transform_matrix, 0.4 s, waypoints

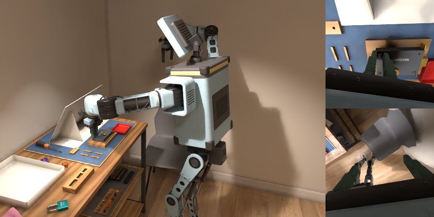R 435 -362 1260, 0 0 -100, 0 -100 0, 110. L 490 373 918, 2 1 -100, 3 -100 -1, 16. Base. Camera -604 1348 1728, 48 -78 -40, -84 -54 3
right matrix: 1.000 0.001 0.001 0.435 0.001 -1.000 0.001 -0.362 0.001 -0.001 -1.000 1.260; gripper: 0.110
left matrix: 0.999 0.027 0.018 0.490 0.027 -1.000 0.011 0.373 0.018 -0.010 -1.000 0.918; gripper: 0.016
base: 0.000 0.000 0.000

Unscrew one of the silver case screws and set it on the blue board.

right matrix: 1.000 0.000 0.000 0.436 0.000 -1.000 0.000 -0.362 0.000 0.000 -1.000 1.259
left matrix: 0.959 -0.283 0.016 0.490 -0.283 -0.959 0.008 0.373 0.013 -0.012 -1.000 0.918; gripper: 0.000
